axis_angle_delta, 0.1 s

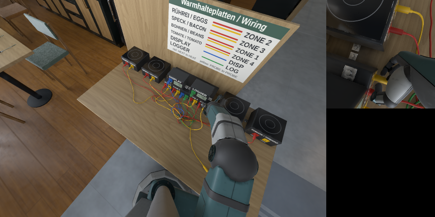R 53 705 830, -46 66 -60, 61 -25 -75, 12, tips 16 28 106, 17 67 107, 6 43 69. Base. Head 108 62. Camera -80 234 1579, -15 45 -88, 95 31 0

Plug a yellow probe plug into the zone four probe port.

position: 0.0 0.0 0.0; gripper: 1.3; thumb: 0.1 0.0 0.0; index: 0.0 0.0 0.1; middle: 0.0 0.0 0.5
base: 0.0 0.0 0.0
